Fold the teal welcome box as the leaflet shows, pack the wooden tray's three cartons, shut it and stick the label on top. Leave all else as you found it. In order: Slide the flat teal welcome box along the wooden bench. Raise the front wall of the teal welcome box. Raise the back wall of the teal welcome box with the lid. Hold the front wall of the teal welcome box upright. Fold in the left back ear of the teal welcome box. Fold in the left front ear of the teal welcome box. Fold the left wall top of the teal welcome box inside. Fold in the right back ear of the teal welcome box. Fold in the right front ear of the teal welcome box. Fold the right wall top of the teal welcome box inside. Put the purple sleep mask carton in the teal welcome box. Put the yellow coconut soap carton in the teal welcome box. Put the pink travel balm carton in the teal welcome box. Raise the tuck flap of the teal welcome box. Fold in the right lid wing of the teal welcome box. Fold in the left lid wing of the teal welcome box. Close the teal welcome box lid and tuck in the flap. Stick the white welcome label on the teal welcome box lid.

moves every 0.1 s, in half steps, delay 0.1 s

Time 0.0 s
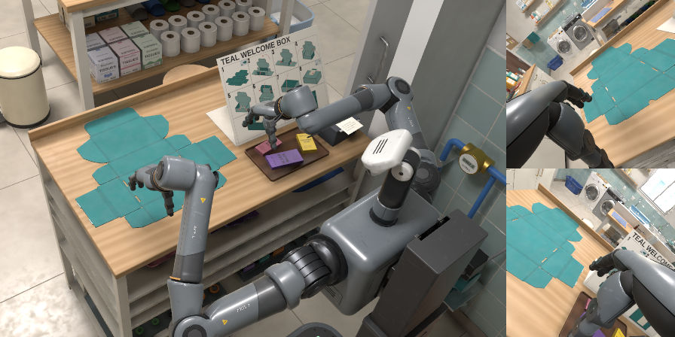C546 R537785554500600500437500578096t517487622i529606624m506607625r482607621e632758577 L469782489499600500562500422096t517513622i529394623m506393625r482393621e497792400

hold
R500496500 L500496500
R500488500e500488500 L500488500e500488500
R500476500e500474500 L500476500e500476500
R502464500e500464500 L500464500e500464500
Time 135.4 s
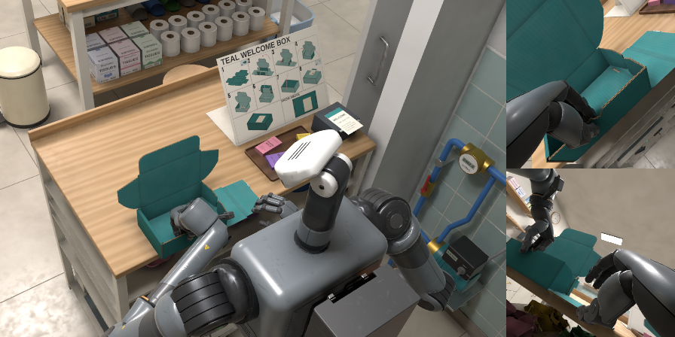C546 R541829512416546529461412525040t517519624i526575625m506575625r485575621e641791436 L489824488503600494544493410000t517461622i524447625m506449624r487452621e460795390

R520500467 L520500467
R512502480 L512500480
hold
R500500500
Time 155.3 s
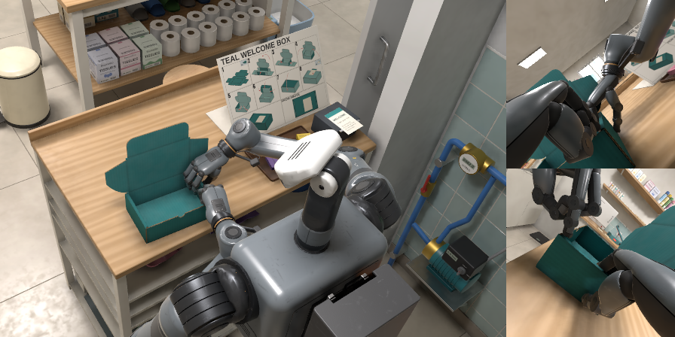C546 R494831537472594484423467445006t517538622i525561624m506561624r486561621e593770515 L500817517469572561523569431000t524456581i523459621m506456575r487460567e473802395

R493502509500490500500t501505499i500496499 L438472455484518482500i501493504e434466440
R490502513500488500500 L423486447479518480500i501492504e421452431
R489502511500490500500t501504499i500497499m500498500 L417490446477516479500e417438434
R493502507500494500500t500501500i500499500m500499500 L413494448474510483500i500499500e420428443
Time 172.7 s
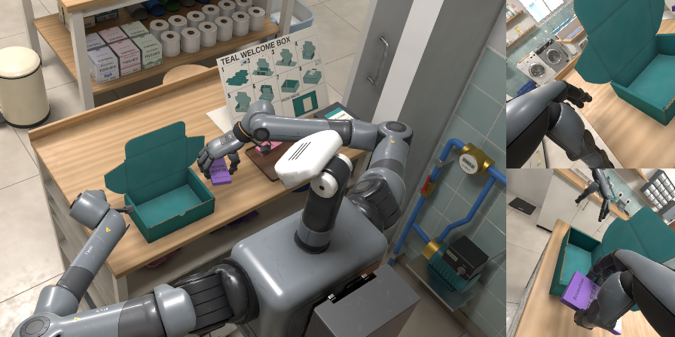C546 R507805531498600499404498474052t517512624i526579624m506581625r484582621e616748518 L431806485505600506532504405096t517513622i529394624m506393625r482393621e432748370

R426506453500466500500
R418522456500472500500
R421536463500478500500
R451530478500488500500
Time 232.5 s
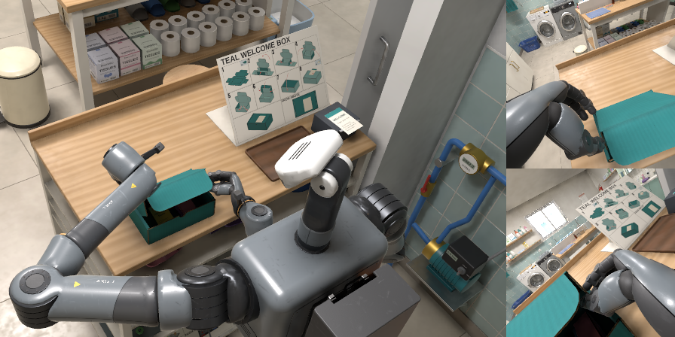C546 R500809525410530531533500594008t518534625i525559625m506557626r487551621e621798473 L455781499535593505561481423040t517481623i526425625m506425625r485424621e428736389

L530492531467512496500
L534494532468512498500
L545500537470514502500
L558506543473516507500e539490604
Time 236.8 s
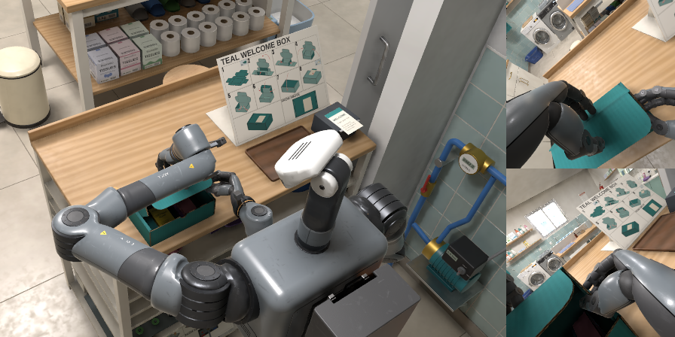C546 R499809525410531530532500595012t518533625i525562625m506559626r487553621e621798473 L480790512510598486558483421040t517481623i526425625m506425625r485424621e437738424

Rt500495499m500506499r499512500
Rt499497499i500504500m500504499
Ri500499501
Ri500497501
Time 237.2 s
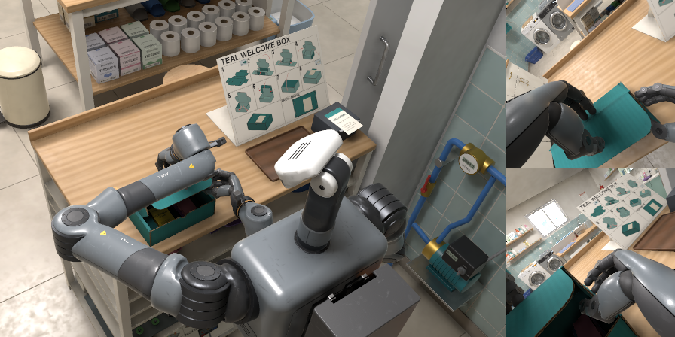C546 R499809525410531530532500595023t517528624i525568625m506566625r486565621e621798473 L480790512510598486558483421040t517481623i526425625m506424625r485424621e437738424

Ri500497500 Lm500501499
hold
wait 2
R514496482t500499500i500501500m500501500r500501500e513504474
R532492468500498500500i500502500m500502500r500502500e530504448
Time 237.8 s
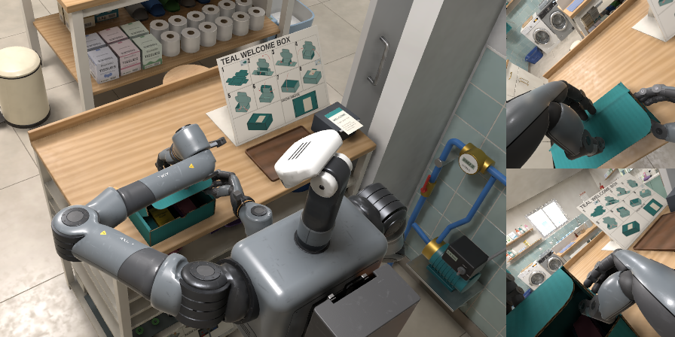C546 R499809525410531530532500595021t517528623i525565625m506566625r486566621e621798473 L480790512510598486558483421040t517482623i526425625m506425624r485424621e437738424

R546492468500490496500e551492441 Lm500500501
R554492479499480490500t500499500m500501500e565478452
R552490496496472486500e569462484
R544488511496468484500e568444532
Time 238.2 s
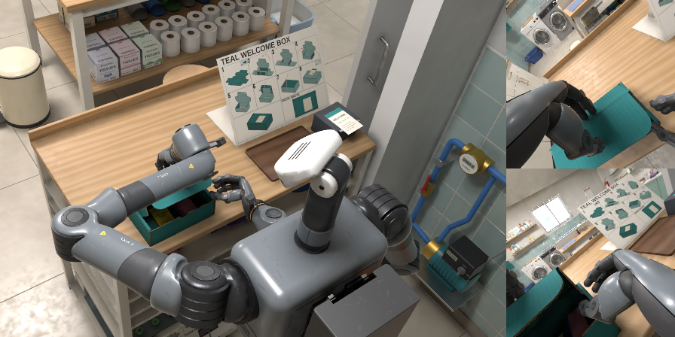C546 R508808519409534523525500597024t517527624i525567625m506567625r486567621e631797463 L480790512510599486558483421041t517482623i526425625m506424625r485424621e437738424

R533484520500468480500e561426571
R525480525501470478500e549412589
R519474526503474473500
R517470526505476471500
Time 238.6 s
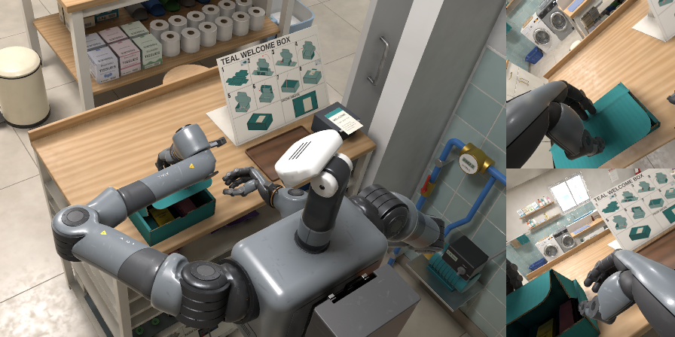C546 R515806521411545504504499600024t517526623i525567625m506567625r486567621e644782474 L480790512510599486558483421041t517482623i526425625m506425625r485424621e437738424

R511470525508478471500
R505472526510480471500t500497500i500502500m500502500r500502500 Lm500501499
R499490526507476473500t500496500i500504500m500503500r500504500
R495508527503472475500t500498500i500502500m500502500r500502500
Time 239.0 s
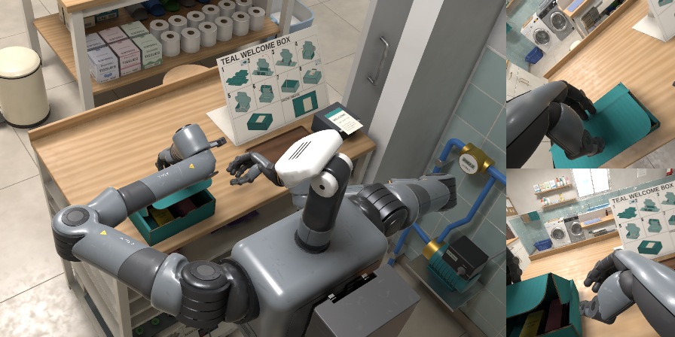C546 R519800527424565491484495599025t517526624i525567625m506568625r486568621e647761492 L480790512510599486558483421041t517482623i526425625m506424625r485424621e437738424

R491518527501470478500t500495500i501505500m500505500r500505500
R489518528504472479500t500498500i500502500m500502500r500502500
R487516526506470481500t500493500i501507500m500507500r499507500 Lm500501500
R485518526506470481500t500498500i500501500m500502500r500501500
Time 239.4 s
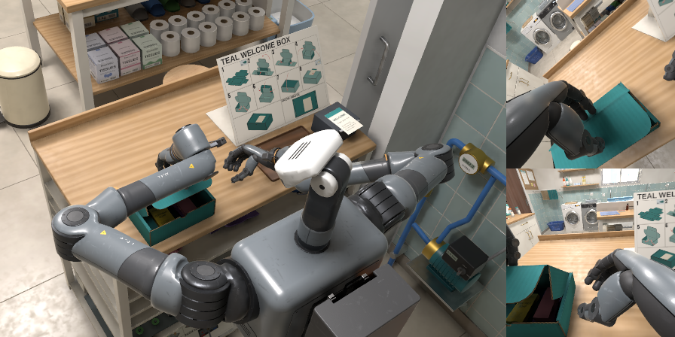C546 R517804532440577478463497593034t516521624i526572625m506572625r485573621e642748502 L480790512510598486558483421040t517482623i526425625m506425624r485424621e437738424

R483518526506470481500t500494500i501506500m500506500r499506500
R481518525508470481500t500499500i500501500m500501500r500501500
R479516525510468483500t500493500i501507500m500506500r499507500
R477516525512468484500t500498500i500501500m500501500r500501500e446472537
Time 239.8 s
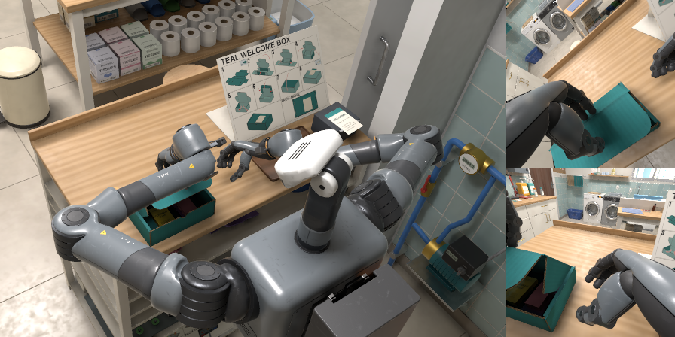C546 R515807536454584471445499583043t516517624i526576625m506577625r485577621e634741510 L480790512510598486558483421040t517482623i526425625m506425624r485424621e437738424

R475516525512468486500t500493500i501506500m500506500r499506500
R471518524512468486500t500499500i500501500m500501500r500501500
R469518526513468488500t500494500i501507500m500507500r499506500 Lm500501501
R465516528513468490500t501498500i500502500m500502500r500502500
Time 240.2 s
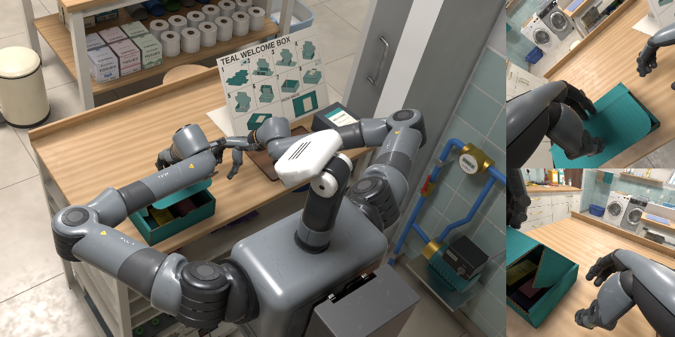C546 R510812542471591469426500568052t516512624i527581625m506581625r484581621e622736517 L480790512510599486558483421040t517482623i526425625m506425624r485424621e437738425

R461514529515466490500t501493500i501507500m500507500r499507500
R459516525515466490500t500498500i500502500m500502500r500502500 Lm500501500
R456516520515466492500t500493500i501507500m500507500r499507500
R453516514515466494500t500497500i500502500m500502500r500502500
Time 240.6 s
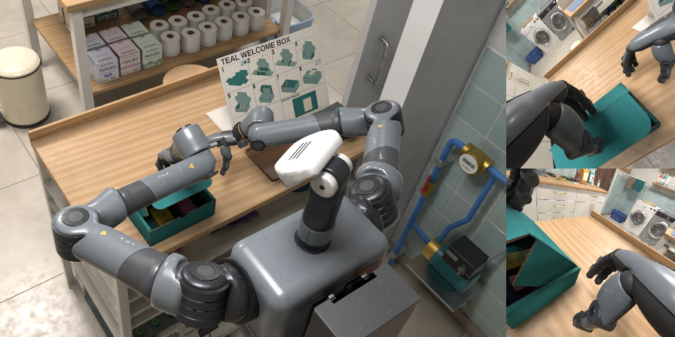C546 R503816548485595473412500547062t517508624i527586625m506586625r484586621e608735522 L480790512510599486558483421040t517482623i526425625m506425625r485424621e437738425

R453518498516466496500t500492500i501507500m500507500r499507500
R451520482516466496500e442516505
R445522462514468496500
R443520449514472498500
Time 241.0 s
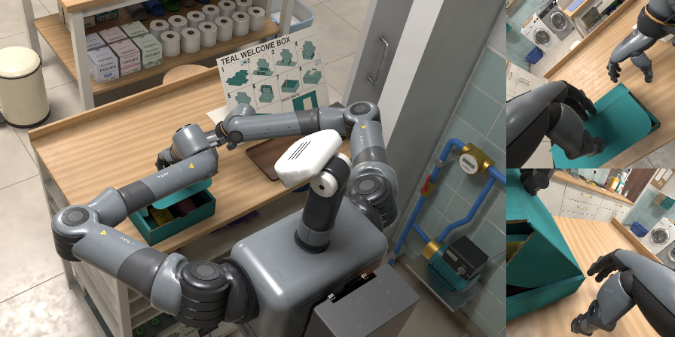C546 R492821548496598482402500521077t517500624i528593625m506593625r483593621e595740524 L480790513510599486558483421040t517482623i526425625m506425625r485424621e437738425

R463514462510482499500 Lm500501499
R488504485
hold
hold
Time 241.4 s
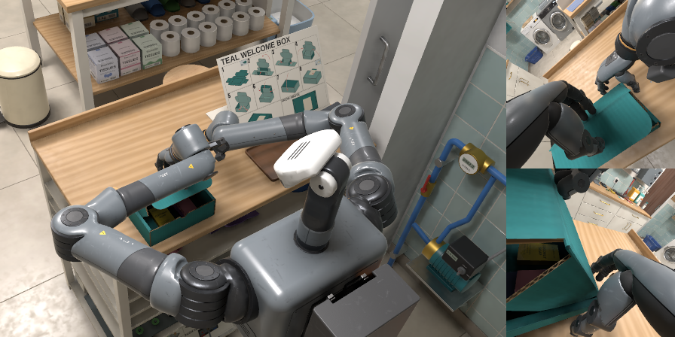C546 R484823541500599488400500507080t517498624i528595625m506594625r483595621e588742524 L480791512510598486558483421040t517482623i526425625m506425624r485424621e437738424

hold
Lm500500501
R501500496 L500502498m500500501
R509500489 L500506498
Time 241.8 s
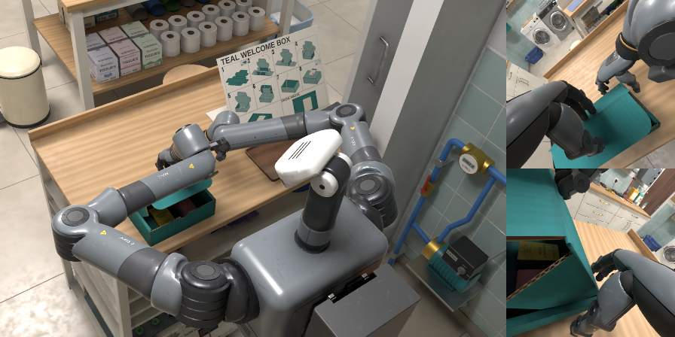C546 R484823542499599488400500507080t517498624i528595625m506594625r483595621e588742524 L480790512510598486558483421040t517482623i526425625m506425624r485424621e437738424

R511502489 L501510496507500505500
L505512493520500514500m500500499
R502500498 L507512493528500519500m500500499e495506489
R500500498500498500500 L507514493531500520500e494514487
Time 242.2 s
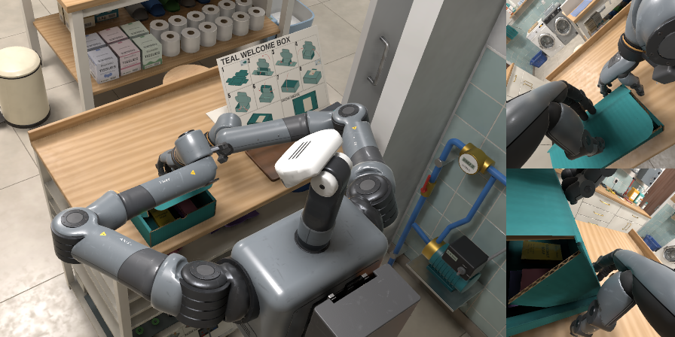C546 R486824540499599488400500507080t517498624i528595625m506594625r483595621e590741524 L480792512505600492559491420040t517482623i526425625m506425625r485424621e437740423

L503516496531500522500e499520492
L504524498531500522500e501524496
L500530502524500515500e501524496
Ri500499499 L495532509513500506500
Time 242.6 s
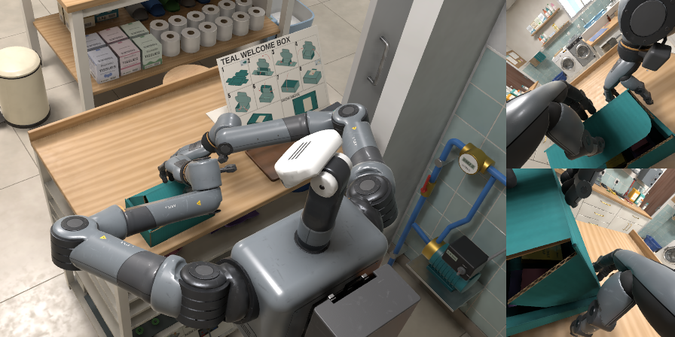C546 R486824540499599488400500506080t517498624i528595625m506594625r483595621e590741524 L480796512489598514558518421040t517481623i526425625m506425624r485424621e436743421

L491534511
R500500500 L493538509502500502500
L498538502507500505500
L503538494513500510500t501498500
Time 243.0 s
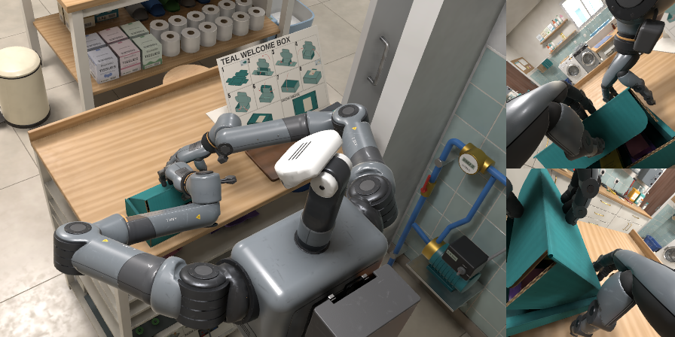C546 R486824540499599488400500506080t517498624i528595624m506594625r483595621e590742524 L479802514485597520558525422042t516483623i526425625m506425624r485424621e437747421

L508538487520500514500t501495500i500502500r500505500
Ri500499501 L510540485522500515500t501491499i500504499m500501500
L510532487518500512500t501492499
L505520493m500503500r500501500
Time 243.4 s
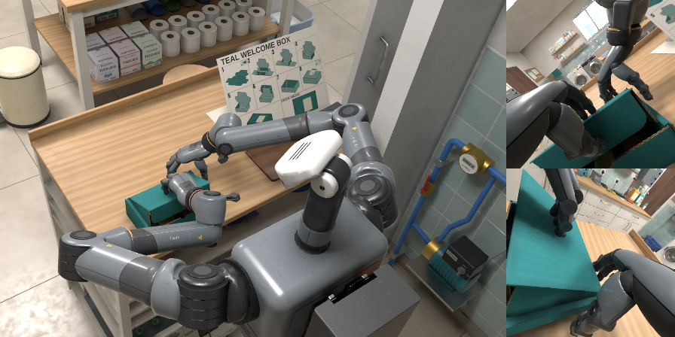C546 R486824540499599488400500507080t517498624i528595624m506594625r483595621e590741524 L480808512478593530555537425043t516484624i526424625m506424624r485427621e439754421

hold
Ri500499500 Li500503500
hold
R508490515498502502500 L500504500496500497500t500497500i500502500m500502500r500501500e498492502
